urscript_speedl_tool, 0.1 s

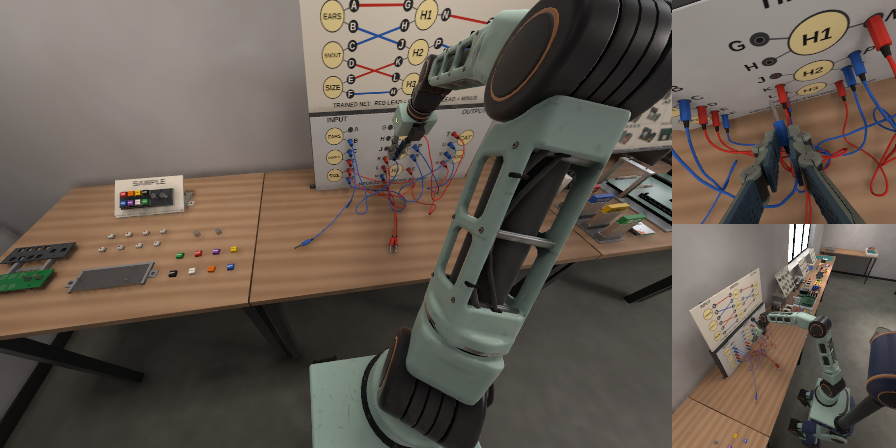R 196 388 677, -8 90 43, 99 2 15, 13. Base. Head -7 47. Camera 593, 0 74 68, 100 0 0

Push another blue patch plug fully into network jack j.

speedl(in_tool([0.031, 0.019, 0.062, 0.00, 0.00, 0.00]), a=5)
rq_move(255)
set_base([0.000, 0.000, 0.00])
set_head([0.00, 0.00])
